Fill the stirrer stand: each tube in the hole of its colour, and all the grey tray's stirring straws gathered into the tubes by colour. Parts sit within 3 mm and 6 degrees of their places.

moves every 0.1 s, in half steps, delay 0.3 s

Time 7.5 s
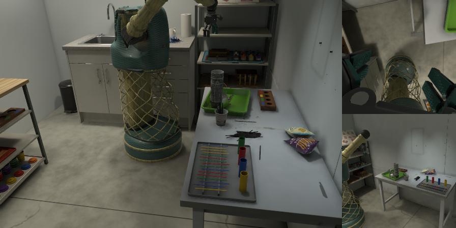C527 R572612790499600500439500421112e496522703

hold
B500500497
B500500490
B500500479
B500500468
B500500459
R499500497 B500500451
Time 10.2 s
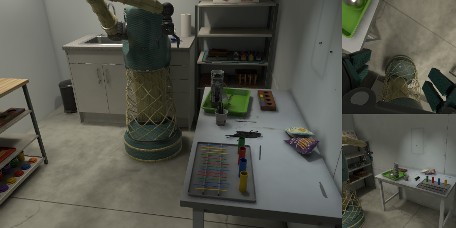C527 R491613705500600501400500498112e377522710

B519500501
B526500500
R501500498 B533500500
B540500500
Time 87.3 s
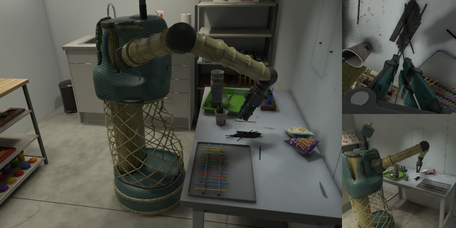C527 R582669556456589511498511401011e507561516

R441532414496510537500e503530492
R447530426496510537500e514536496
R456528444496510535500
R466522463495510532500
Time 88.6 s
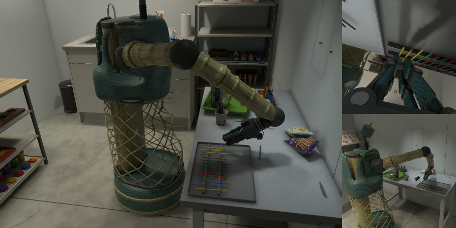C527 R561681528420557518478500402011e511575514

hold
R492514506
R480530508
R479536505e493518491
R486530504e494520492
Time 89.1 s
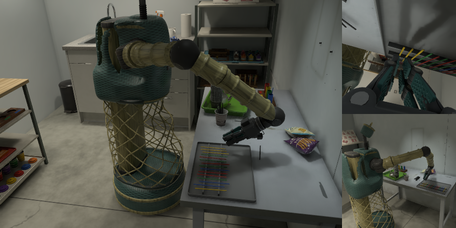C527 R561681528420557518478500402011e512575515

R492518504e499510497
hold
R501498503
hold
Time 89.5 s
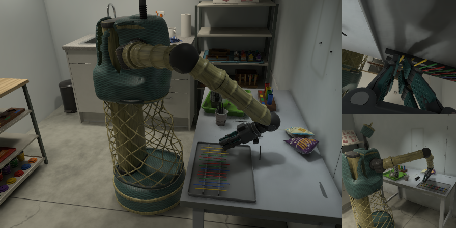C527 R557688529420557518478500402011e511578513

R500498500500500500496
hold
hold
hold
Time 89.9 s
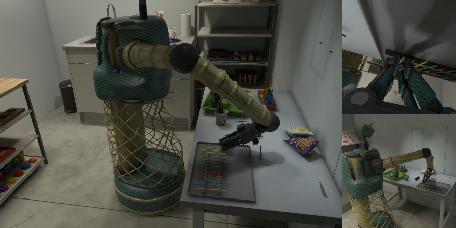C527 R557688529420557518478500402011e511578513

hold
hold
R501484503
R501464503499500497500
R504444506500496487500
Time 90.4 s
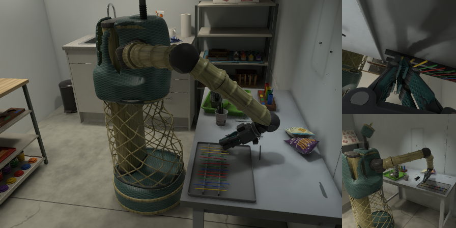C527 R557688529420557518478500402003e511578513

R510432514502492477500e454448486
R523424531503492473500e451448487
R533422545502490471500
R542426561502490469500
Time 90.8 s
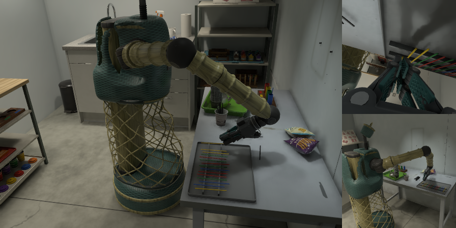C527 R558678530425564516481502402003e505570512

R545430571504492470500e480452508
R549436577503492473500e492462512
R552442580502492475500e505466517
R557450586502492475500e514468522
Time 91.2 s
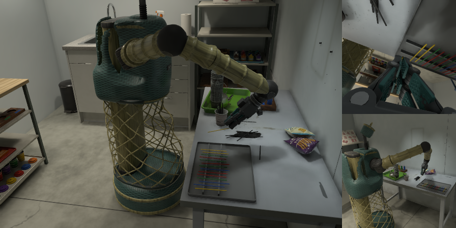C527 R565664541438577512489507401003e500560512

R556452588504494476500e519468526
R556456588504494478500e524474528
R558460588504494478500e528476529
R559464591504494478500e531478532
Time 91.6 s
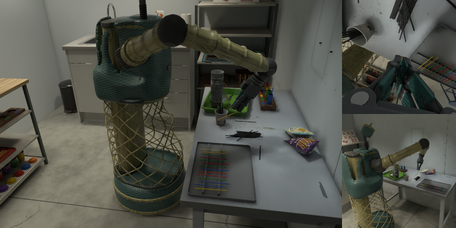C527 R578651561455589510497510401003e501550517

R561466591504494478500e534480535
R559468591503494480500e538482537
R561470593503494480500e539482539
R561474593504494478500e539482541
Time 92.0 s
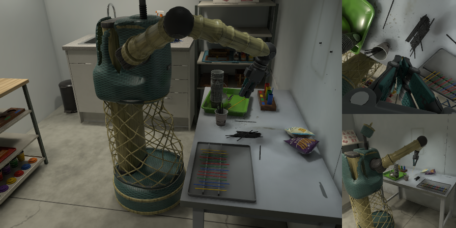C527 R590643577467594510503512401003e506546523

R561476593502494477500e538484543
R561476593502494477500e539486546
R562478594504492478500e540488548
R561482591504492478500e540488548
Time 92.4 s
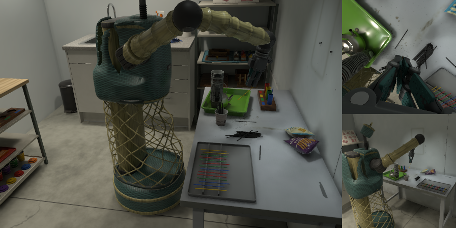C527 R603637597482598510510512401003e515542532

R562484594502494477500e542490551
R562486596502494475500e541492553
R562490596502492475500e538492554
R562492594503492473500e538492556
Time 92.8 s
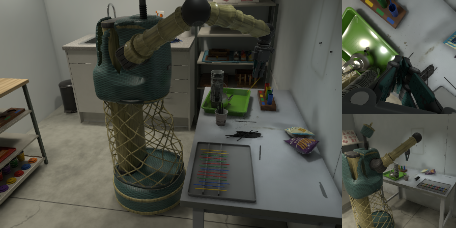C527 R616632617497599510517511402003e524539542

R562496594504492472500e535494557
R561500593504492470500e533496556
R559504591505490468500e531496556
R552512580503490467500e525494549
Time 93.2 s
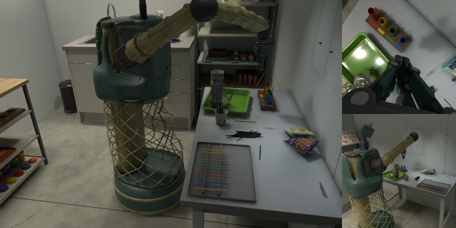C527 R630630638515598512525508403003e533537555

R541518563503490467500
R530522547504492470500
R519522530502494475500
R510514514501496485500
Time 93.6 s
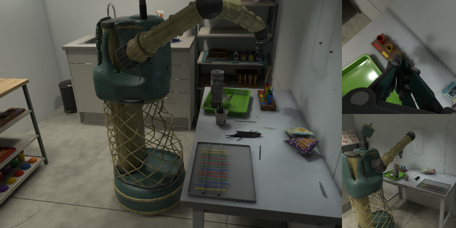C527 R642632658538591517534503406003e541535570

hold
hold
hold
hold
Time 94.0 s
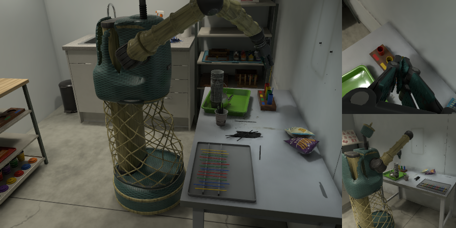C527 R645634662548586519537500407003e542533574

hold
R498502499
hold
R500502500
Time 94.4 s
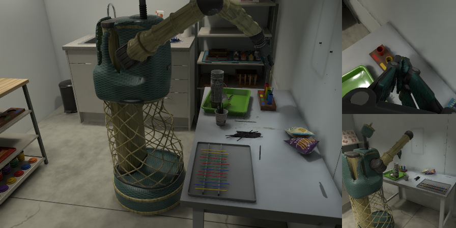C527 R645635662548586519537500407003e541533574

hold
hold
hold
R504506514
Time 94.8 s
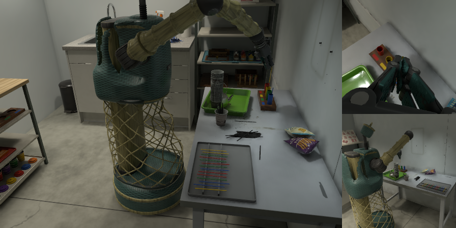C527 R645635662548586519537500407003e541533574

R509516529502500501500e519516519
R515526541e526522528
R516530544e528520535
R511538536
R505544521
